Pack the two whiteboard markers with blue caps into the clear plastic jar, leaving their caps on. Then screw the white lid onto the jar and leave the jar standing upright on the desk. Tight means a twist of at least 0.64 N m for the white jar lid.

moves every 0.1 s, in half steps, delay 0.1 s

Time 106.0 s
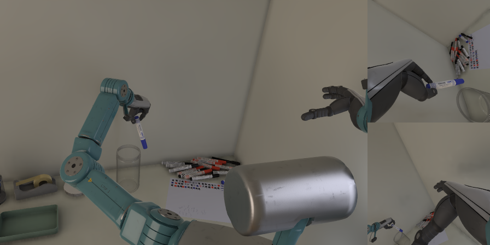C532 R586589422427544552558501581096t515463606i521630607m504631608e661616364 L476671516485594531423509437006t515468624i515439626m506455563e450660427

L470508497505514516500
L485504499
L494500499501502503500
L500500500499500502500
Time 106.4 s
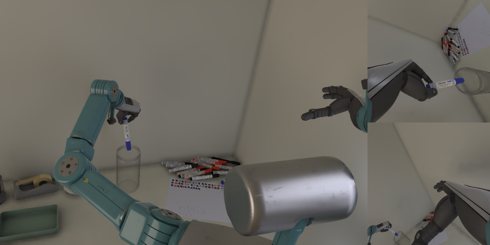C532 R586589422427544552558501581096t515463606i521630607m504631608e661616364 L468672516477590537415501447006t516469624i516439626m506455563e448658424

hold
hold
L501512498
L502526496
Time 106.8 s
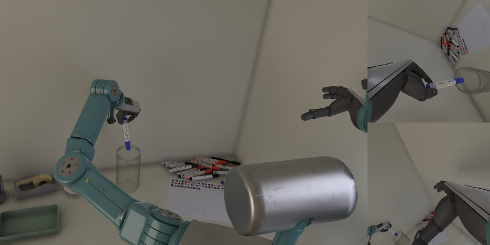C532 R586589422427544552558501581096t515463606i521630607m504631608e661616364 L468672516476590537415500447006t516469624i516439626m506455563e448658424

L506550494
L506570492
L507580490
L506580492t500492498i501509497
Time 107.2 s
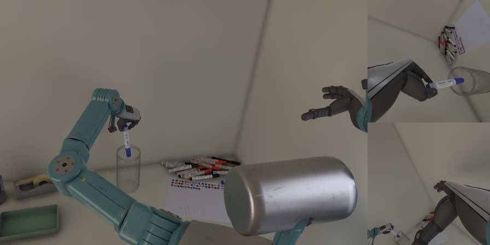C532 R586589422427544552558501581096t515463606i521630607m504631608e661616364 L468682515476590537415499447006t516469624i516439626m506455563e444655419

L507574495t500491498i501510497
L504568497t500494498i501507498
L501558498
L501550498
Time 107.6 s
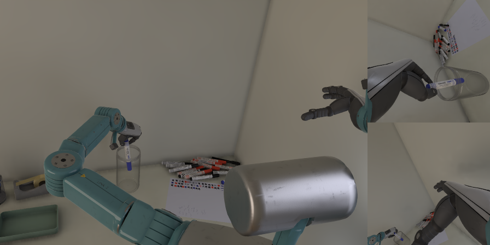C532 R586589422427544552558501581096t515463606i521630607m504631608e661616364 L470696513476590537415500447006t515469624i516440625m506455563e442652416

L501540498
L500530500
L500518500
L502508501
